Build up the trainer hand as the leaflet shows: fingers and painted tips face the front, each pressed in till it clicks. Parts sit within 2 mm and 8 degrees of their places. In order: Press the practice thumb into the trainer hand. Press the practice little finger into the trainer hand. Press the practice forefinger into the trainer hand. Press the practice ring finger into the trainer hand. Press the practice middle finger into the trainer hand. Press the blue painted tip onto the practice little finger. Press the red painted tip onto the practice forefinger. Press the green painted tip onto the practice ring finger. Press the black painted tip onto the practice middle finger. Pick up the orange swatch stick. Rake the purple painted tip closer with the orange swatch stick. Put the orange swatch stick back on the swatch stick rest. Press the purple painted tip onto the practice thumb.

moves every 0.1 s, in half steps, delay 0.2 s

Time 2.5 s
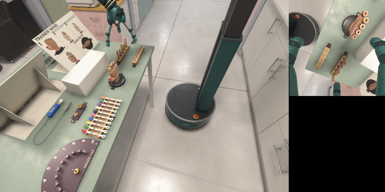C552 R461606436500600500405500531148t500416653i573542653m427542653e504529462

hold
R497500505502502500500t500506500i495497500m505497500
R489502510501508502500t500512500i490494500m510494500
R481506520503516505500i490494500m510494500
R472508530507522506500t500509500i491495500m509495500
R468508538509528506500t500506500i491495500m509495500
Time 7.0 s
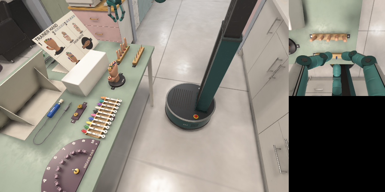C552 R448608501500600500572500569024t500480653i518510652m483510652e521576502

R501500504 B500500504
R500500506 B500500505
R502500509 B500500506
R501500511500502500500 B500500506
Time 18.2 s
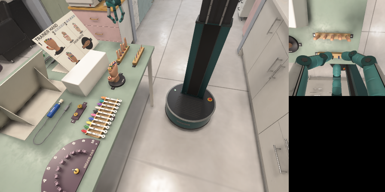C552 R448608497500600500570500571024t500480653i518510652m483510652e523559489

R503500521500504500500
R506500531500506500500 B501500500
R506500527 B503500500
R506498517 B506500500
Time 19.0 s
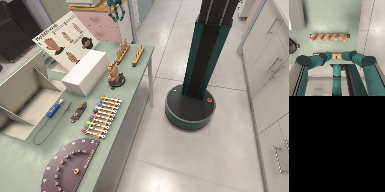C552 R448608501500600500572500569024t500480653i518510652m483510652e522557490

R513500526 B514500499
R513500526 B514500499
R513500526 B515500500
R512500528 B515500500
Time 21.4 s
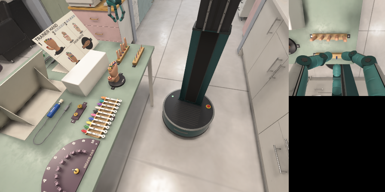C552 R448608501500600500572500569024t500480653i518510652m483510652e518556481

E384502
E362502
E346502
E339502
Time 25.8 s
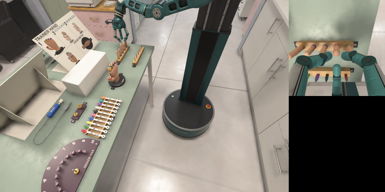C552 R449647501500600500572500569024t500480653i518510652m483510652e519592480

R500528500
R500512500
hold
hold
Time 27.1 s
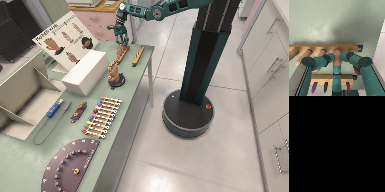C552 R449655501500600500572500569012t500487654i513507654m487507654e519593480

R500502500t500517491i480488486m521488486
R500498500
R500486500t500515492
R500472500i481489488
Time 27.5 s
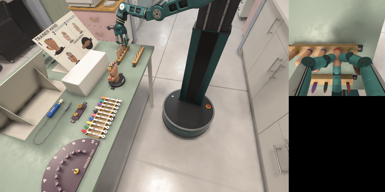C552 R449656501500600500572500569010t500488652i511507652m488507652e519593480

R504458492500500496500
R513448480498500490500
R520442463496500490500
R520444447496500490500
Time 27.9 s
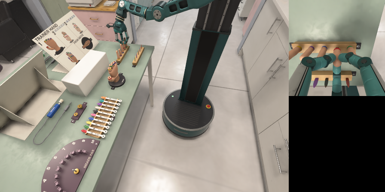C552 R450650500501600500572499569009t500488652i511506652m488507652e519594480

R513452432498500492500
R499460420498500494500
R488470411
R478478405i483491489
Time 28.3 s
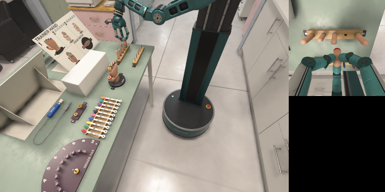C552 R453638489508600498572496569009t500488652i511506652m488507652e518597474

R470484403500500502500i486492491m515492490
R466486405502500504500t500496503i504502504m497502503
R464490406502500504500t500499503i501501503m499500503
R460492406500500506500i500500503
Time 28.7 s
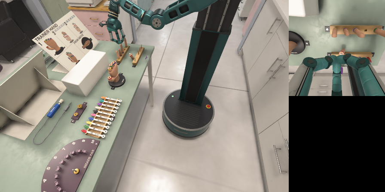C552 R447632466508600498572495569000t500493650i506503649m494504650e514598461

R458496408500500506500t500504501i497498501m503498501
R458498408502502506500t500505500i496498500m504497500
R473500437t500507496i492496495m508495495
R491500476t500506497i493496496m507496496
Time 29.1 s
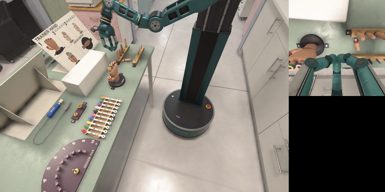C552 R438631446505600499572497569001t500492653i507504653m492505653e510594449

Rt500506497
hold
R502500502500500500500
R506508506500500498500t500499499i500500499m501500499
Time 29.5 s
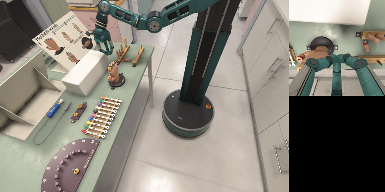C552 R436631440504600499573498568000t500493653i507504653m493504653e509593448

R511516516500502496500t500487500i510506500m490506500
R521528533500502496500t500481500i517510500m483510500
R528538547502504494500t500481500i516510500m483510500
R536548559502506492500t500489499
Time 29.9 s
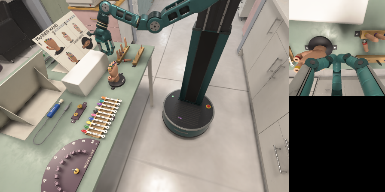C552 R437633442505600499573497568003t500490653i508505653m492505653e510595449

R539552564502506492500m495503500
R541556564502508492500
R540554562502508494500
R538550558502506496500
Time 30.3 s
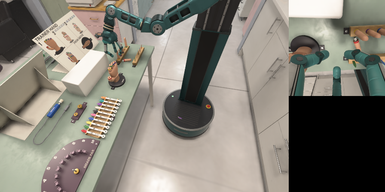C552 R445643454510599500576492565040t500472652i524514653m476514653e515602454

R536544549502506496500
R529538535502504500500
R519532523500502504500
R510534512
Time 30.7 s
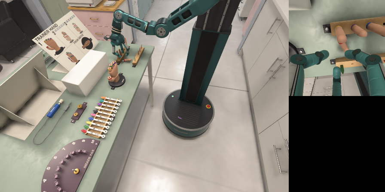C552 R454655467514599501579488560040t500472652i525514653m475514653e523611460

R502536504
R500532500
R500522500
R500512500
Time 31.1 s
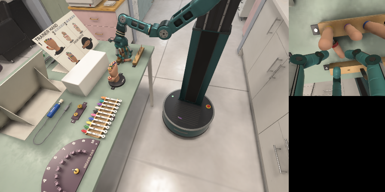C552 R456662470512599501579490560040t500472652i525514653m475514653e525613461

hold
hold
hold
R500510498
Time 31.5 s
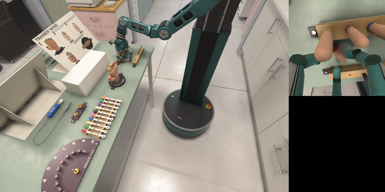C552 R456665470512599501579490560040t500472652i525514653m475514653e525613460

R500522498500502500500
R500526498
R500520500
R500510500
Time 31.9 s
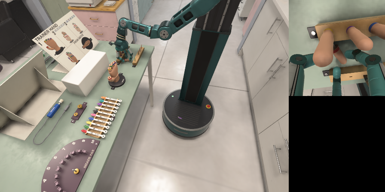C552 R456667469512599501580490560040t500472652i525514653m475514653e526614460

hold
R500500500
hold
hold
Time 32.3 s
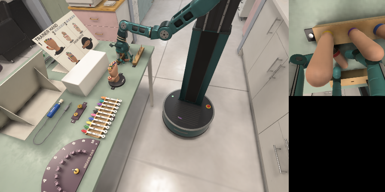C552 R456670469512599501580490559040t500472652i525514653m475514653e526614460

hold
hold
hold
Rt500502501i497498500m503498500
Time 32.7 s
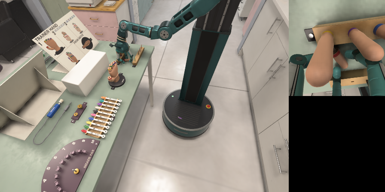C552 R456670469512599501580490559040t500472652i525514653m475514653e526614460

Rt500504501i495497500m505497500
Rt500505500
Rt500506500i495497500m505497500
Rt500506500i495497500m505497500
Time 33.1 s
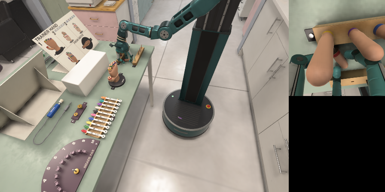C552 R456670469512599501580490559036t500473653i523513653m477513653e526614460

Rt500505500i499500500m505497500
Rt500500499m506497499
Rt500499499m506496499
Rm506496499
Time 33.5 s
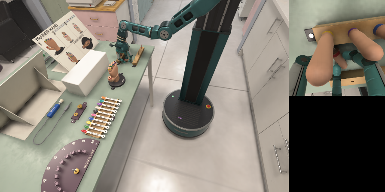C552 R456670469512599501580490559027t500479653i520511654m482510653e526614460

Rt500502500i497498499m502499499
Rt500506498i491495496m506496496
Rt500509497i487493494m510494494
R500498500
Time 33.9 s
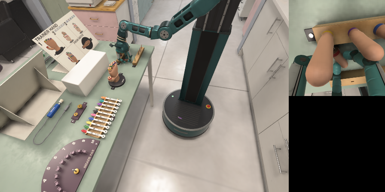C552 R456670469512599501580490559026t500478652i521512653m486508653e526614460

R500486500
R500474500t500504498i487493494
R500466498502500500500m507496496
R500462496
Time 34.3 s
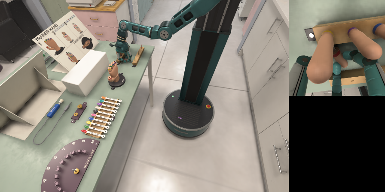C552 R456669469512599501580490559020t500483651i520512653m488507651e526614460

R505468484502504502500
R513476469504506506500
R526484449506508508500
R539488433504512510500i485492493m509496495
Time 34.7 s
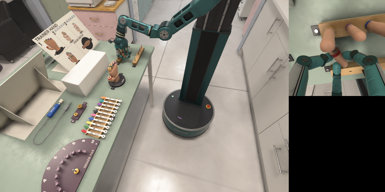C552 R456661468511599502581490558020t500483651i520512653m488507651e526614459

R555496428502514508500t500506498i484491493m510496495
R567502433498512504500t500507497i483491491m511495494
R574510443496512502500i483491492m511495494
R578518455494512500500t500506497i484491492m511496494
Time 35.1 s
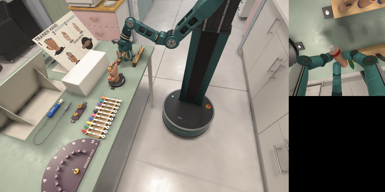C552 R464659455504600504586494551019t500483651i520511653m488507651e537625451

R571522465496510500500m511496494
R557524474498510502500m511496494
R539526482498508504500i483491492m511496494
R522526489500504504500i483491492m511496494
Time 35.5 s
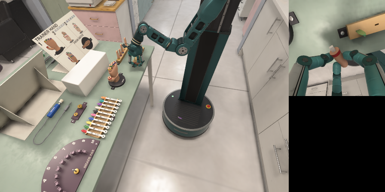C552 R480662444503600501590497544019t500483651i520512653m489506651e553634445

R510524494i483491492m511496494
R502522500500500500500i483491492m511497494
R500514502i483491492m512497494
R500504500i483492492m512497494
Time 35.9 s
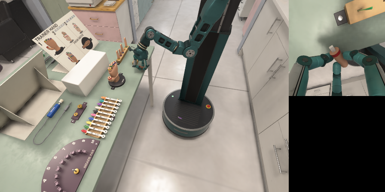C552 R486668441500600500592500540019t500483651i520512653m489506651e562637444

Ri483491492m511497495
Ri483491492m511498495
Ri483492492m511498495
R500502500i483492492m511498495
